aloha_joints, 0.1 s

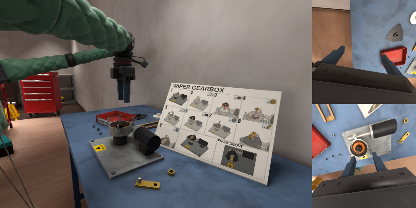R joints 121 61 -110 117 -74 90 -135, 667 -321 1071, 0 0 -100, 14 -99 0, 49. L joints 106 48 -91 95 102 -100 48, 809 275 1123, 0 0 -100, 0 -100 0, 110. Torso joints 583. Camera 518 -903 1183, 44 87 -22, 90 -44 3
[1.854, 0.833, -1.581, 1.662, 1.775, -1.747, 0.846, 1.00, 2.109, 1.065, -1.915, 2.038, -1.298, 1.571, -2.353, 0.44, 0.583]

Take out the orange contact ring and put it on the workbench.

[1.855, 0.833, -1.581, 1.662, 1.775, -1.748, 0.846, 1.00, 2.091, 1.044, -1.920, 2.072, -1.308, 1.541, -2.320, 0.44, 0.583]
